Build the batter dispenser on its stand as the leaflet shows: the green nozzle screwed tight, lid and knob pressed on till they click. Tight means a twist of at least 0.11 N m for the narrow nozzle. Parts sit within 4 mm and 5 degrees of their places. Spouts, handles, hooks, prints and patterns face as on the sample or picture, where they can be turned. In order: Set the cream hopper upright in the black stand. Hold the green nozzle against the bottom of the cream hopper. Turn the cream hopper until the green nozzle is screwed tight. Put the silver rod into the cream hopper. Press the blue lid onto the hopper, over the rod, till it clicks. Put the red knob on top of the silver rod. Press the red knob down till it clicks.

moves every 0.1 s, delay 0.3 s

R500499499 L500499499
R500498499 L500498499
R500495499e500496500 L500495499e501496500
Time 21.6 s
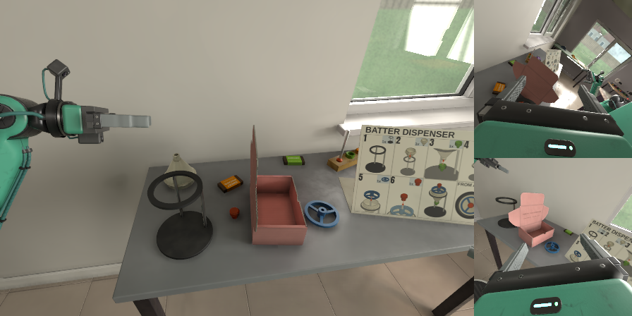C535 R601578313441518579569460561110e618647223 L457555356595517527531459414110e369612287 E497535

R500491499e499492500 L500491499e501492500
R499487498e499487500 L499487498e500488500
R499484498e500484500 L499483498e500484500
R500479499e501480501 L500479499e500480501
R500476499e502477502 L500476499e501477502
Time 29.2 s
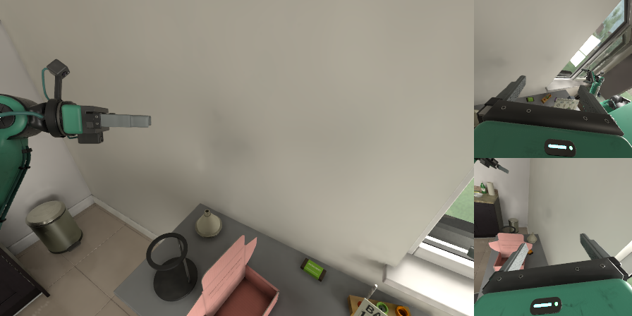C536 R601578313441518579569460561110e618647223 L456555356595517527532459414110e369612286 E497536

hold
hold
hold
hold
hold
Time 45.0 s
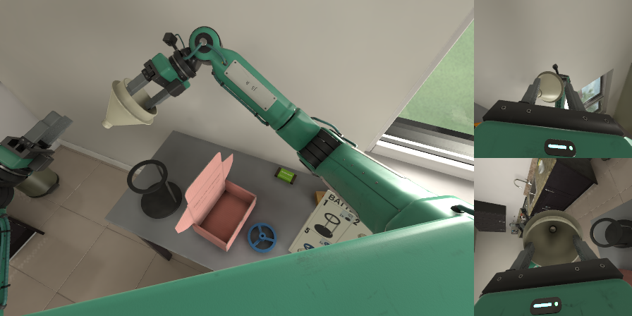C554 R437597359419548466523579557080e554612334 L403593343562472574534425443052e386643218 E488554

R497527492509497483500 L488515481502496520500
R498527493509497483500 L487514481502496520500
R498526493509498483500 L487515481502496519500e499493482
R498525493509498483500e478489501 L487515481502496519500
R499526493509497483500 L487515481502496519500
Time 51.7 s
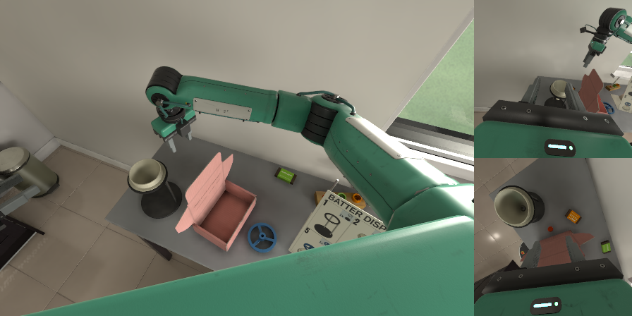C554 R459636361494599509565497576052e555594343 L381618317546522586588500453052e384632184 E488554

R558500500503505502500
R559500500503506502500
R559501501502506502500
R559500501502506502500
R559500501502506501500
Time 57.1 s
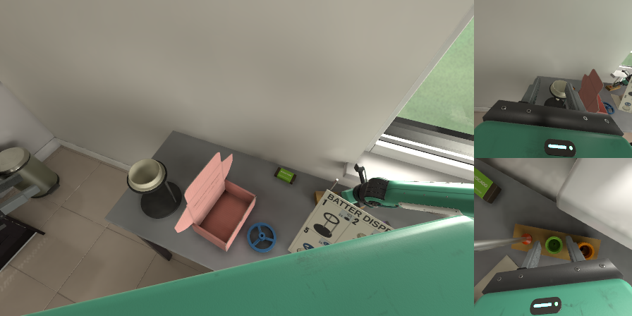C554 R603711354487591539595500531052e649590286 L380618317546523586588500453052e382632185 E488554

R500499499500500500461
hold
R500496499
R499490499
R500482499
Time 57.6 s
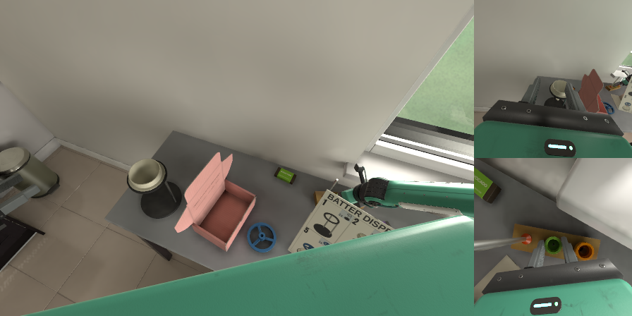C554 R603711354487591539595500531034e649590286 L380618317546523586588500453052e382632185 E488554

R500475499
R500473499
R499478499
R499487499
hold
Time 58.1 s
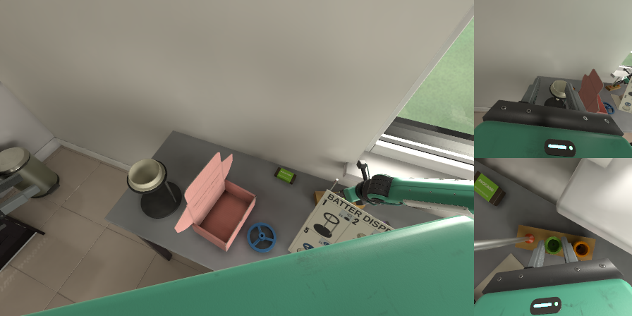C554 R603705354487591539595500531034e651586284 L380618317546523586588500453052e382632185 E488554

R500498499
R500499499
hold
R500495498500499500500 L502501500
R501488496499497500500 L508505504
R502476492497493500500 L516511509500499500500
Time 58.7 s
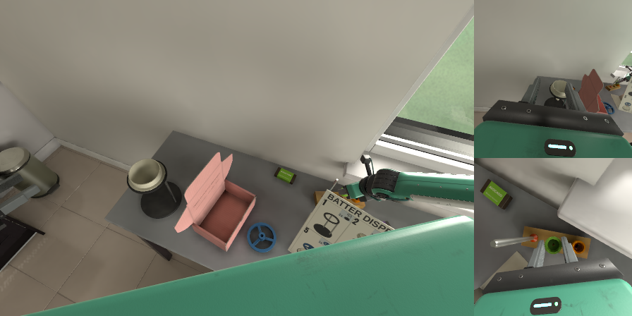C554 R603699354487591539595500531034e652582283 L380618317546523586588500453052e382632185 E488554

R503463488495488501500 L525517515500497500500
R504452484493485501500 L533523520500497500500
R505446482493484501500 L539526523501497500500
R501446483493484501500 L541528524500497500500e521520517
R494449486493485502500 L541528525500497500500
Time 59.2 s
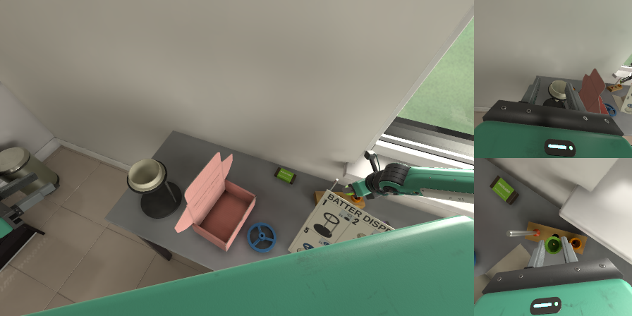C554 R604690351484593534591501540034e655574280 L387622321544523587589500455052e384634186 E488554

R482455491495489501500 L539528525500497500500
R469463497497493501500 L536526522500497500500
R458470502 L529520517
R450474505 L520514512500498500500
R447475506 L511508506
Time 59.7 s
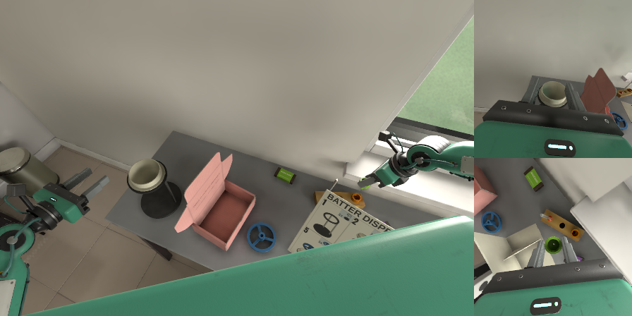C554 R602664344476595518578508562034e658557271 L408637335539522589591500460052e395645196 E488554

R446475506500501500500
R446475507
R446476507501501500500e485525535
R447476507
R447475507
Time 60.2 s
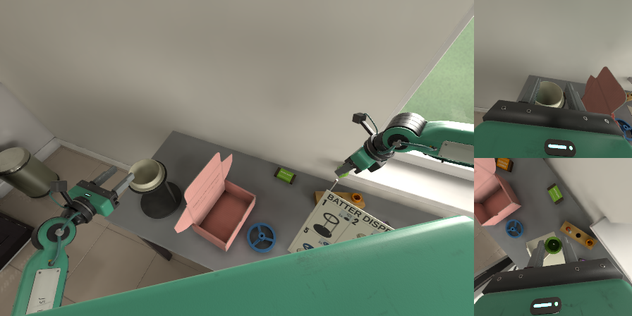C554 R577649347475596516577509564034e656565279 L418644341537522590593500462052e404650200 E488554

R447476506500501500500
R447476506
R447476506
R446476506500501500500
R446476506e457511545
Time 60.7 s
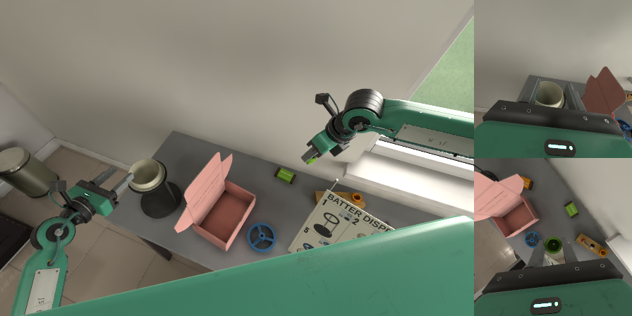C554 R550637351476595517577509563034e646578299 L418643341537522590593500462052e404650200 E488554

R447475506501501501500
R448475506
R448476506
R447476506501501500500
R447476506
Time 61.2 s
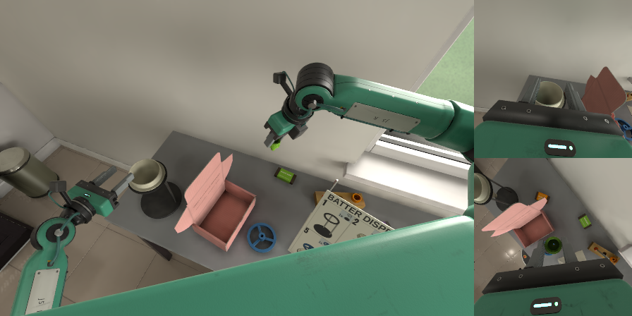C554 R522624354476595518578508561034e625586322 L418644341537522590593500462052e404650200 E488554

R448476506
R448477506
R448482504501499500500
R450491502501497500500
R451505499502494501500
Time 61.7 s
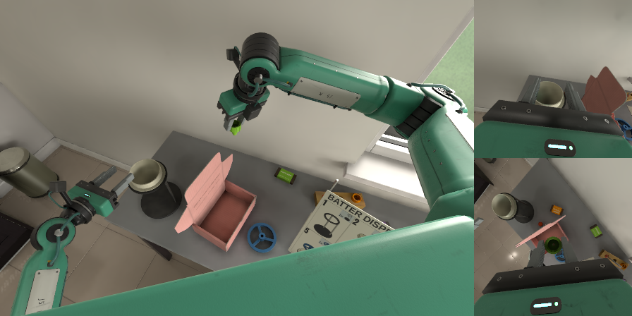C554 R495612358476595519579508561034e597585339 L418644340537522590593500462052e404650199 E488554

R452518495503491502500
R453527492504488502500
R454531491504487502500
R453532491504487502500
R453532491503487502500
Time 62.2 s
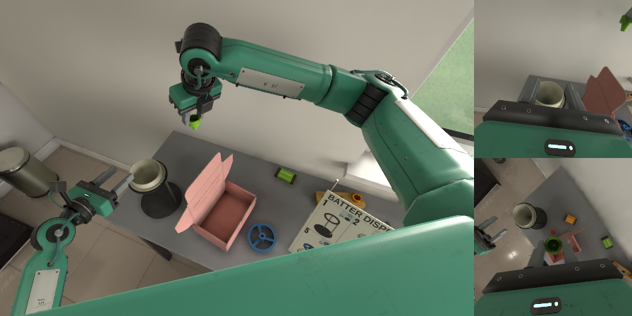C554 R468611359475595519574506567034e572584346 L418644340537522590593500462052e404650199 E488554

R453533491503487502500
R454533491504487502500
R456531491504487501500
R458529491503488501500
R465524493503490502500
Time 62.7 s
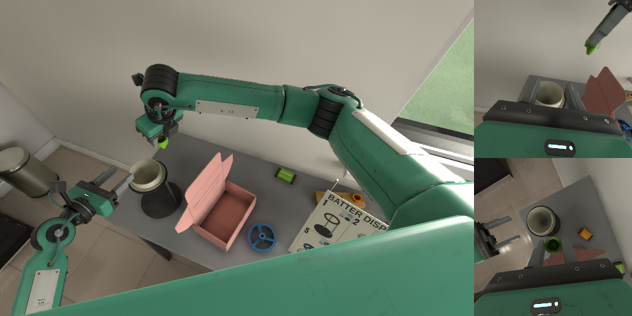C554 R442628355468593517556504583034e552591344 L418644340537522590593500462052e404650199 E488554

R476518495502493502500
R488510497501496501500
hold
R501500499
hold
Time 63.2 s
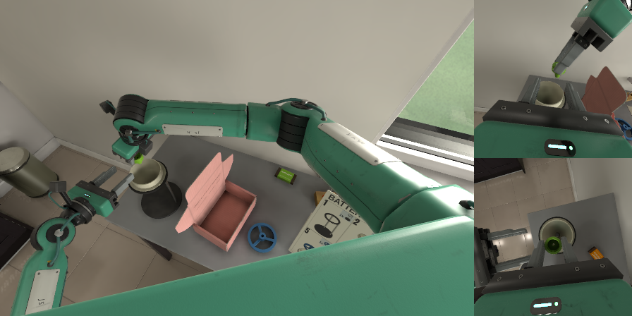C554 R422642351463592516540500592034e536596339 L418644340537522590593500462052e405650199 E488554

hold
hold
hold
R503498499 L501500499
hold
L501499500
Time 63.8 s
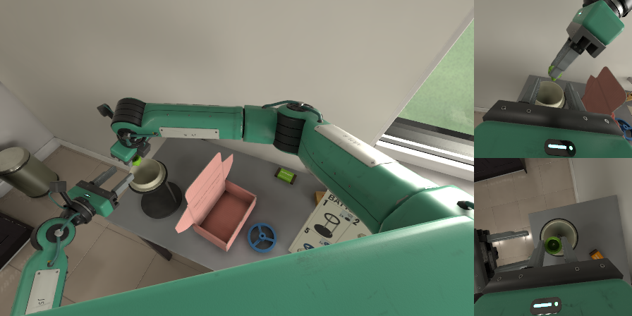C554 R420643351463592516538500592034e534596339 L418644340537522590593500462052e405650199 E488554

hold
L501499499
hold
R502499498
hold
hold
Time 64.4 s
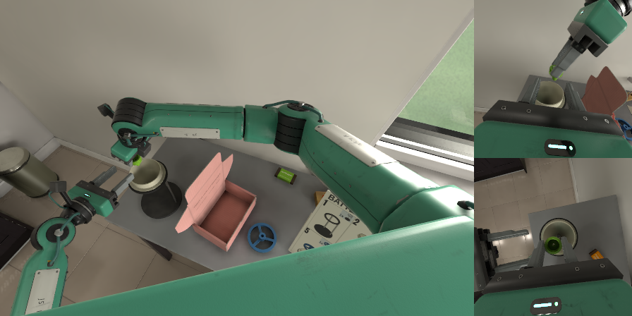C554 R421643351463592516538500592034e535596339 L418644340537522590593500462052e405650199 E488554

hold
L503499502
L505499505
L508500509
L510500512
L511500516
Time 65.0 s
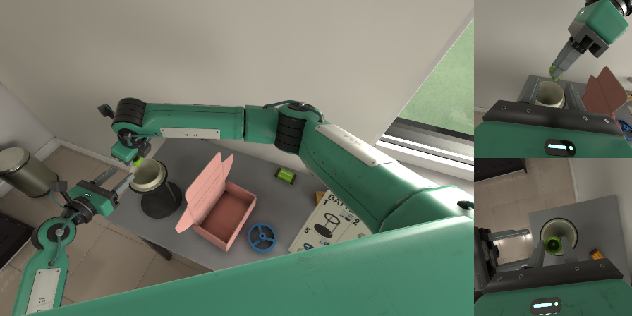C554 R421643351463592516538500592034e535596339 L418644341537522590593500462052e405650200 E488554

L511500518
L510500516
L508499513
R501499499 L505498509
L504499505
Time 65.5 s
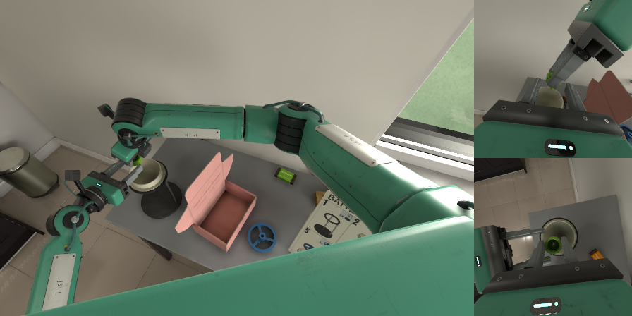C554 R421643351463592516538500592034e535596339 L423645349537522590593500462052e408653208 E488554

hold
hold
L501499499500500500460
L501499499500500500460
L501499500500500500460
L501498500500500500465
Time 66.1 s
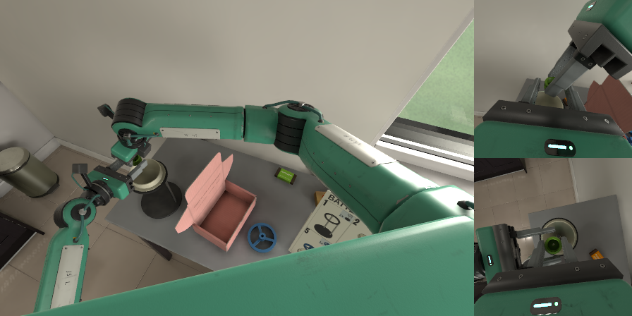C554 R421643350463592516538500592034e535596339 L425645353537522590593500462052e410654213 E488554

hold
hold
L501499499
hold
hold
R502499499500500500516
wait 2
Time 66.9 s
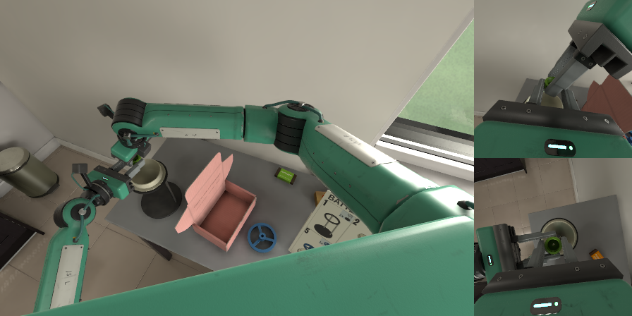C554 R421643351463592516538500592034e535596339 L424645353537522590593500462035e410654213 E488554

hold
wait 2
R502495499 L502500499
R503491498 L501501499
R505484498 L500504497500500501500
R506480497 L498505494501500502500
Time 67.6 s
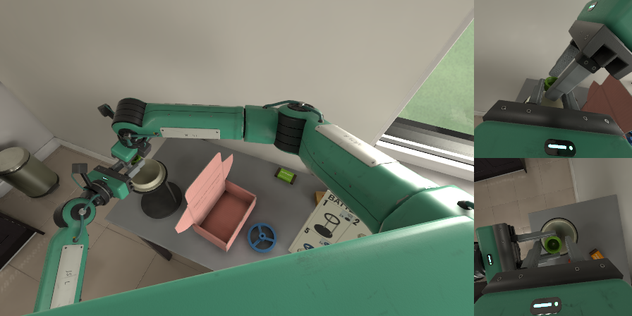C554 R421643350463592516538500592050e535596339 L424645353537522590593500462035e410654213 E488554

R506481498500498499500 L494505487503501504500
R504487498499496497508 L488504479505502507500
R501498501499494494500 L481504470506503510500e474485469
R498510503498492491500 L475504464508503511500e472480463
R496522505498489489500 L474511463508504511500e477479463
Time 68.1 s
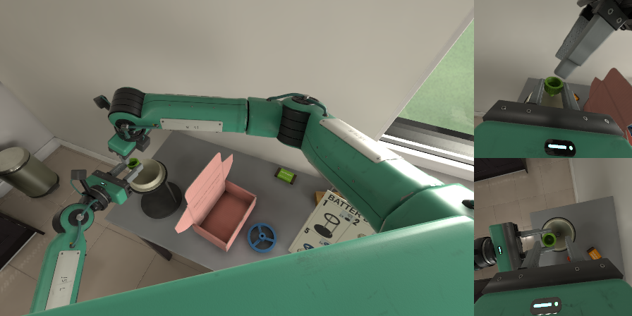C554 R423635350464592515537499593051e536593340 L422647349537521590592505461035e407653209 E488554

R495529506497487487500 L476519466506504509500e491485470
R496532507497486487500 L479531473503504507500e508497481
R497530507498486487500 L483541480501505504500
R498526507498488488500 L487548488499505501500
R498521505498489489500 L491551494497504498500
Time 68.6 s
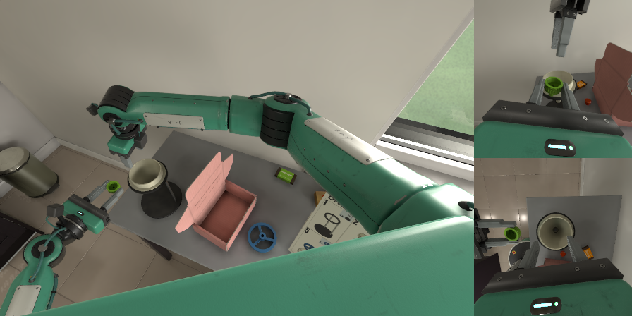C554 R421645353480598506519498598058e527590339 L410654332539517590587525458035e397643191 E488554

R498515503499492492500 L497553500495504495500
R499509501500491495500 L503554506493505492500
R501504500500476498500 L508551513492504491500
R502500500500457500500 L512547517491503491500
R502498500500447500500 L516538521492503492500
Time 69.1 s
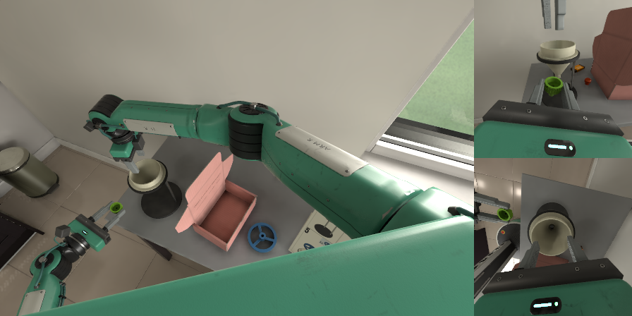C554 R419656356499600500498500600058e510589330 L404681329547519586584520449035e405648193 E488554

R502498499500445500500 L519528524494502494500
R501499498500445500500 L521518528497501496500
R501499498500445501500 L522510530498501498500
R501498499500446501500 L521503528
R502498500500446500500 L518501524
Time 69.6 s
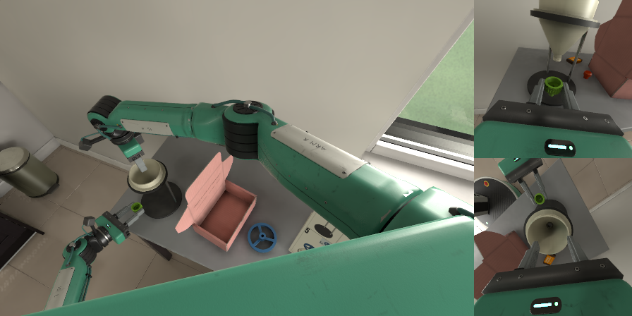C554 R419657356500600500426500567058e507587329 L411702340555522581583501444035e407653211 E488554

R502499499500445500500 L514500517
R501499498500445500500 L509499511
R501499498500445500500
R501498499500449500500
R502498499500468500500 L501499499
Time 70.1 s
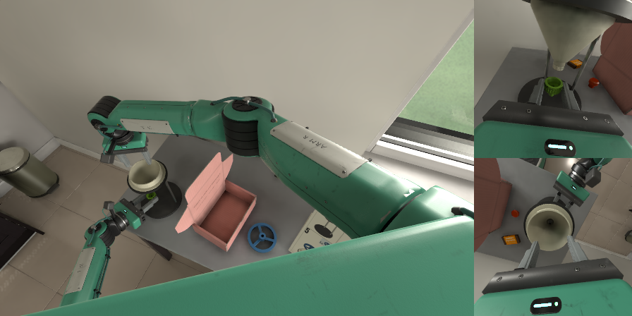C554 R419657356500600500403500474058e507585329 L420704352556522580582500443035e410655224 E488554

R502499499500488500500
R502499499500498500500
hold
hold
hold
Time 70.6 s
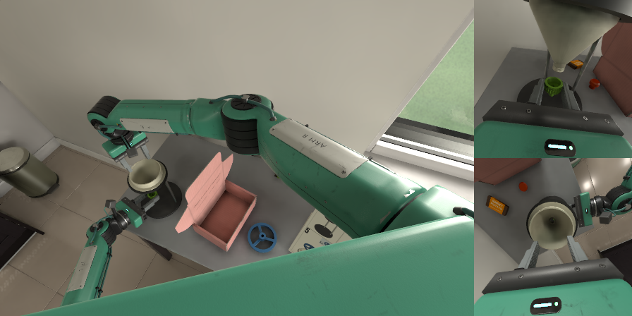C554 R419657356500600500434500425058e507584330 L420704353556522580582500443035e411655226 E488554

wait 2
R503503498 L502498500
R504508497 L503497501
R506515496 L505495503
R507520495 L507493505
R506522495 L508493506
R505520496 L507493505
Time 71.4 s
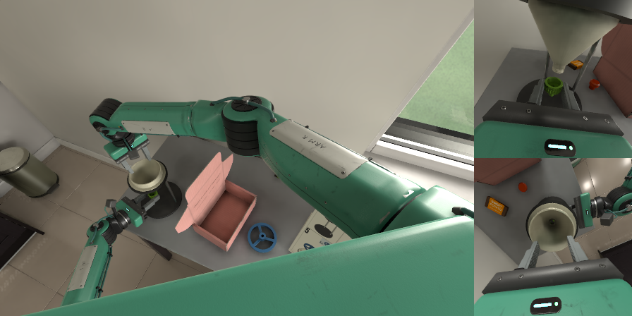C554 R419660356500600500434500425058e507585330 L421703354556522580582500443035e411655226 E488554

R503515497 L506495503e505501504
R502508498500500501525 L504496502e505501504
R501503498 Le502500503
hold
hold
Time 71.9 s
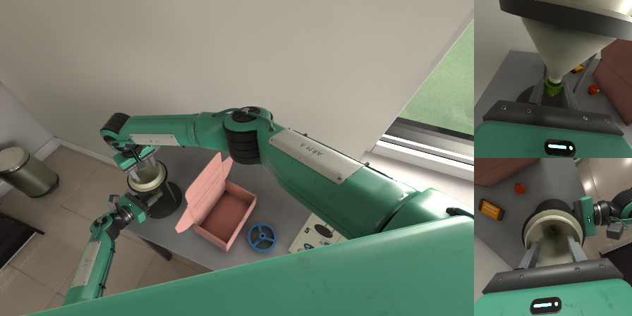C554 R421670354500600500434500425058e508591328 L424701356556522580582500443035e411655227 E488554

hold
L501498499
R502498499 L501496499
L501494499
R502497499 L501493499
L501494499
R501497499 L501495500
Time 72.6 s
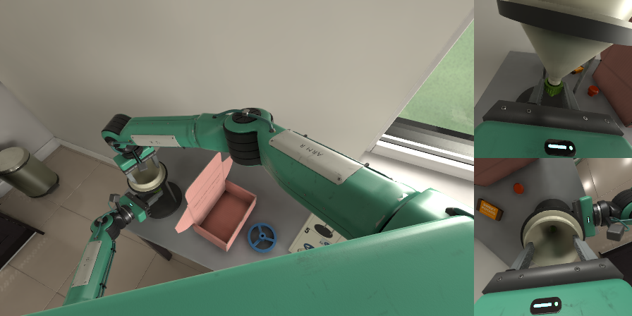C554 R421671354499600500434499425080e508591328 L424700357556522580582500443035e412655227 E488554

hold
hold
hold
hold
hold
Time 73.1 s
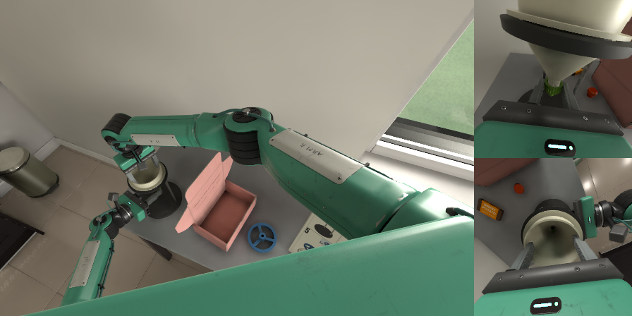C554 R421670354499600500434500425080e508591328 L424698357556522580582500443035e411655226 E488554

L502498499
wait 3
L502497500
hold
L501496500
hold
hold
L502497499
hold
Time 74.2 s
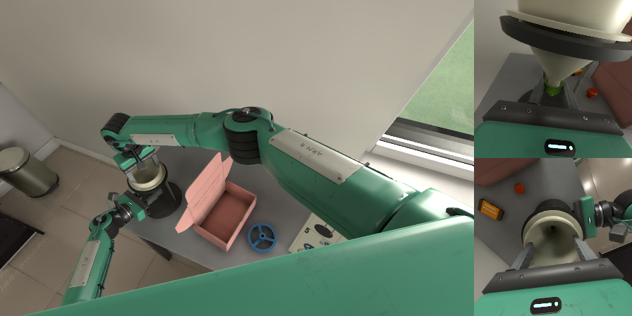C554 R421670354500600500434500425080e508591328 L424698357556522580582500443035e411655226 E488554

hold
R502500499500522500500 L501497500500500500507
R501501499501545500500e498507495
R501501498501555500500
R502501498500556501500
R502501499500556501500
R502501499499556501500
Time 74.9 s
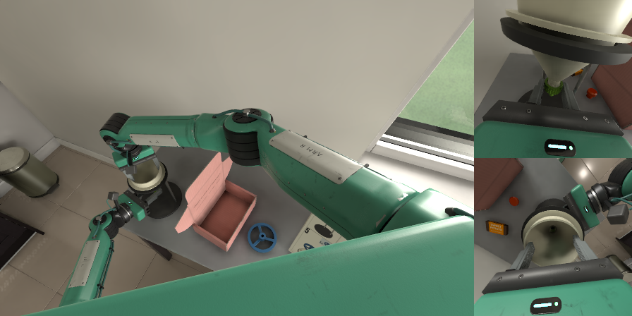C554 R421670354500600501410500457080e508591328 L424697357556523580582499443035e410655226 E488554

R502501498499557501500
R502501498500557500500
R502501498500556500500
R502501498499556501500
R502501498499556501500
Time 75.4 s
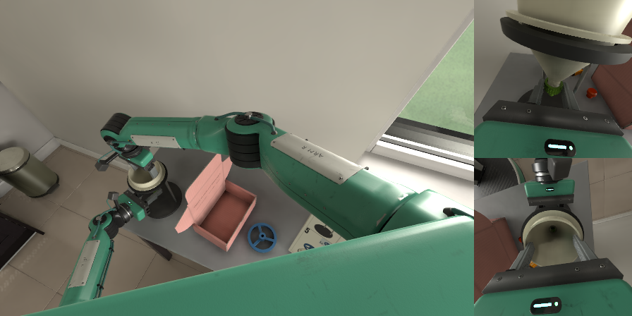C554 R421670354500600501416499554080e509593327 L424697357556523580582499443035e410655226 E488554

R502500498499556500500e497508494 L502497499
R502500498499556500500
R502501498500556501500
R501501498500556501500
R501501499499556501500
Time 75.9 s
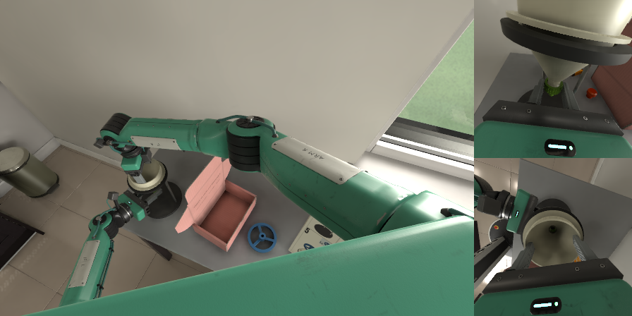C554 R421669354500600501501499600080e509595326 L424697357556523580582499443035e410655226 E488554

R501500499499557501500
R501500498500557500500 L502497500501500500500
R501501498500556501500
R502501498500556501500
R502501498499556501500
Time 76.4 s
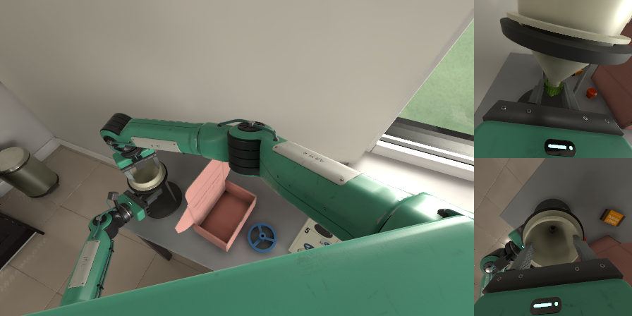C554 R421670354500600501586500551080e509598325 L424697357556523580582499443035e410655226 E488554

R501500499500556501500e497508493
R501501498500556501500
R501501498500556501500
R502501499499556501500
R502501499499556501500
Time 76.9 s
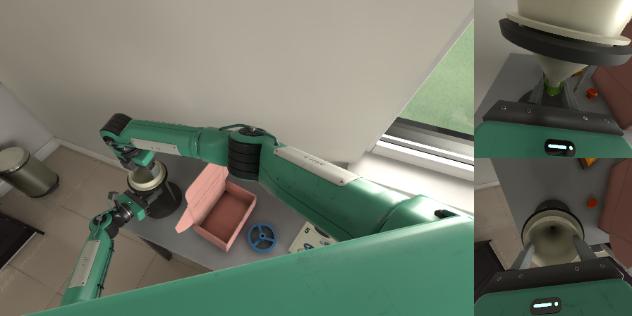C554 R421670354500600501589500455080e509601324 L424697357555523580582500443035e410655226 E488554

R502501498500557501500
R501501498500553500500
R502501498500534501500
hold
hold
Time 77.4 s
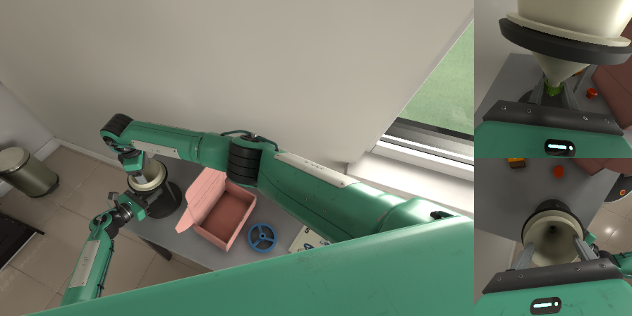C554 R421670354500600501509501400080e509604322 L424697357556523580582500443035e411655226 E488554

R502500499499500500500
hold
hold
R502501498499500501490
R502501499499500501490
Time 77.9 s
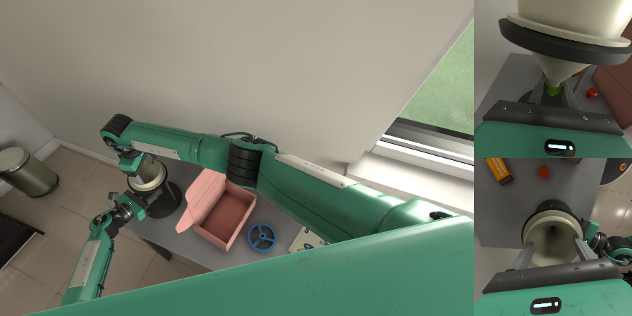C554 R421670354500600501489501401080e509605321 L424697357556523580582500443035e410655226 E488554

R502500499499500500490
R502499499500500500493
hold
R502499499
R502498499500497500500
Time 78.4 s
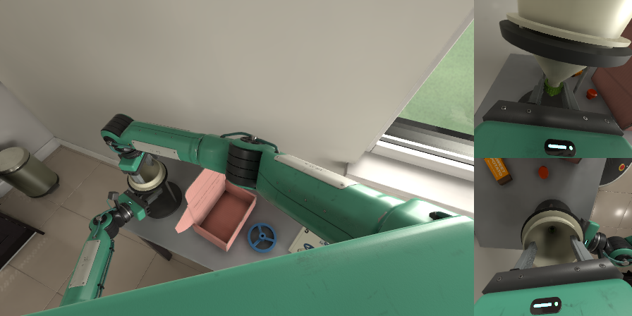C554 R421670354500600500489500401063e508605321 L424697357556522580582500443035e410655226 E488554

R502498499500478500500
R501499499500458500500
R501499499500448501500
R501498499500446501500
R502498500500445500500 L501498499
